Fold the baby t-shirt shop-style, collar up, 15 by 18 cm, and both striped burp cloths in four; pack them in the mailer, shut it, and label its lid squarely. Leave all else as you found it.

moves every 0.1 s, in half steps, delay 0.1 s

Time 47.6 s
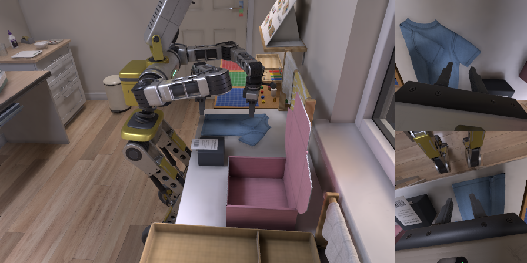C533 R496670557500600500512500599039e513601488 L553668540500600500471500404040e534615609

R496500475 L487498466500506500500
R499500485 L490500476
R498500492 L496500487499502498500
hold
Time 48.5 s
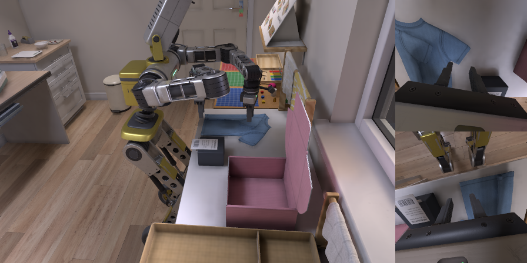C533 R495671551500600500512500599039e511601482 L550668531501600500466500406040e533615602

R505522506500500500497 L498526501501510502497
R506528508 L498534501500514500497
R504530509 L500536500500516500500
R504532509 L501538502500516500500
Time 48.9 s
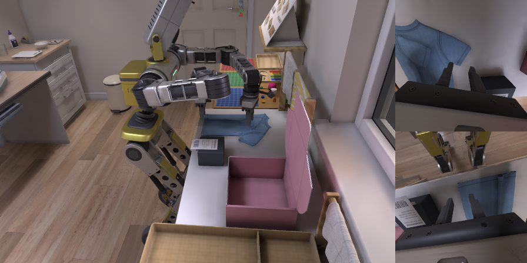C533 R496675552499600500512500599036e512604484 L550673532500600500458500409037e533618602

R504534507500502500500 L498538501500516500500
R504534507 L498538501500516500500e499512503
R504534504500500500497 L498536501500516500500
R502534504 L500536500498516501497
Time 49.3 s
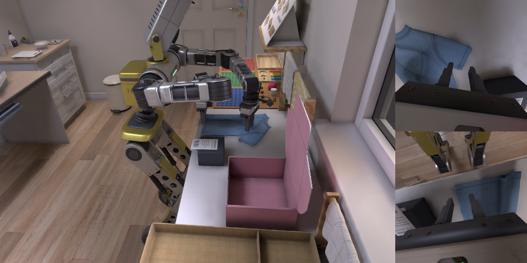C533 R497683554499600500513500599036e514609487 L549682532500600500448500415037e533622602

R502534504 L500538500500514500500
R501534502 L501538502500510500500
R500534500501502497500 L500536500500506500500
R500534500 L500534500
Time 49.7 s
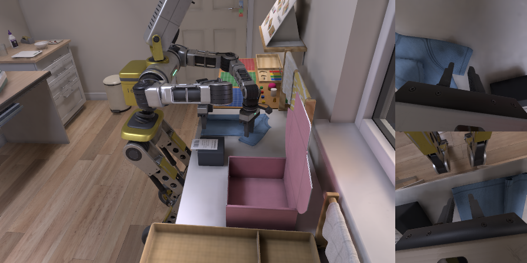C533 R498690555499600500513500599033e515613488 L549690532500600500439500421034e533626602

R500528500500500500500 L500528500
R500522500 L500522500
R500514500 L500514500
R500508500
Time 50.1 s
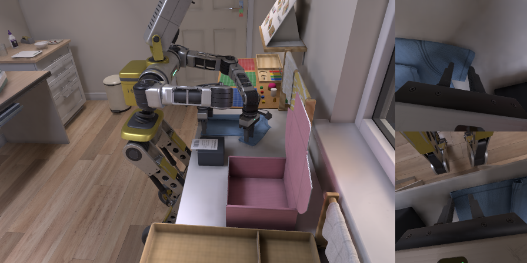C533 R498697555500600500513500599033e515617489 L550697532500600500438500421034e532630601

R500502500 L500502500
hold
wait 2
R500502500
R500504500 L500504500
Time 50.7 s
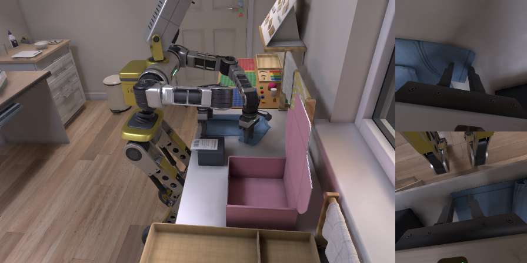C533 R498698555500600500513500599033e515618489 L549698532500600500438500421034e532630601

R500506500 L500508500
R500508500 L500508500
R500508500 L500506500
R500508500 L500504500
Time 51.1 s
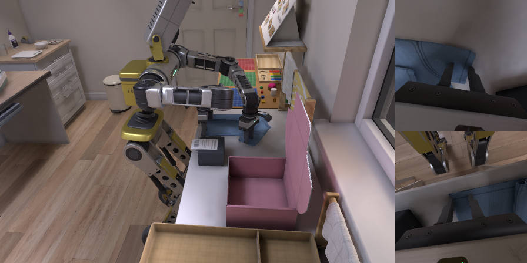C533 R498699555500600500513500599033e515619490 L549699532500600500438500421034e532631601

R500508500 L500504500
R500510500 L500506500
L500506500
R500508500 L500506500
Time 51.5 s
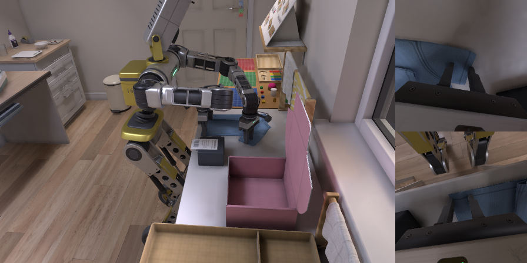C533 R498699555500600500513500599033e515619490 L549699532500600500438500421034e532631601

R500508500500500500495 L501508502500500500495
R501506502 L502508504
R500506504498500501494 L503508505501500502494
R501508506 L505508506
R501508506500500500496 L505508506500500500495
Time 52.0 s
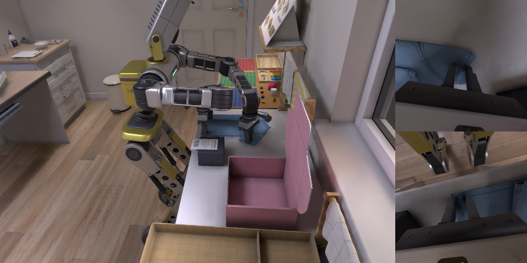C533 R498699555500600500513500599022e516619490 L550699532500600500438500422023e532632601

R501506506 L504508509
R503506505501500502494 L504510509502500499495
R501508506 L506510508
R501508506500500500494 L507508510503498501493
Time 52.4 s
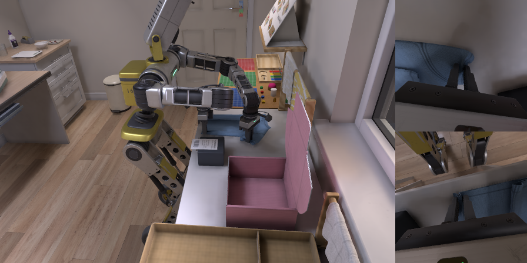C533 R498699557500600500513500599012e516620491 L550699533500600499438499422013e532632602

R503508510500500500494 L509510513501498502493
R503508510 L508510512
hold
L503508505502500499500
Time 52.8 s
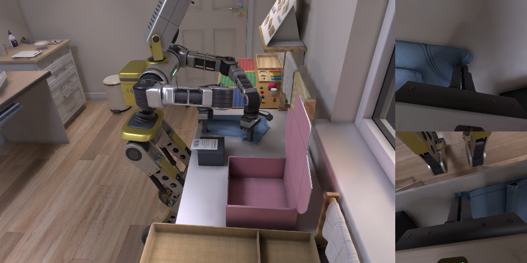C533 R498699558500600500513500599004e516620493 L551699534499600499438499421005e532632603

L503510505
hold
hold
R501504502 L503504505501498502500
R501502502 L503498505503494501500
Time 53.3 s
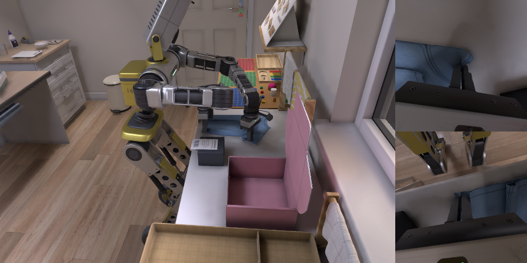C533 R498699558500600500513500599004e516620493 L552699535500600500438500421005e532632603

R501498502 L503488505502490499500
R499492503 L501478506500488500500
R499488503500500500495 L502470508500486500500
R501488502 L501470511500486500500
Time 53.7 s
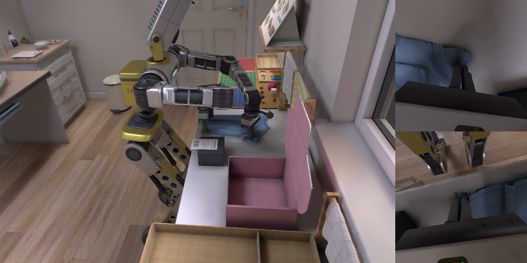C533 R498699559500600500513500599004e516619493 L552697536499600500443500418005e533630604

R501488502 L502472513502484499500
R500490504 L503472514500484500500
R500490504 L503472519500484500500
R501492506 L504476525500482500500
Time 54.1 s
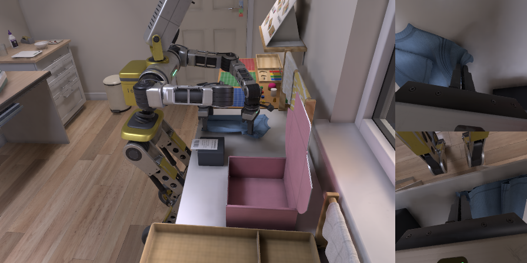C533 R498696559500600500513500599003e516618493 L552690538500600500454500411005e534627607

R501492506 L503478528500482500500
R501494506 L504480530500484500500
R502494508498500501500 L503484528498486501500
R502494508496500500500 L505488527495486503500e501490538
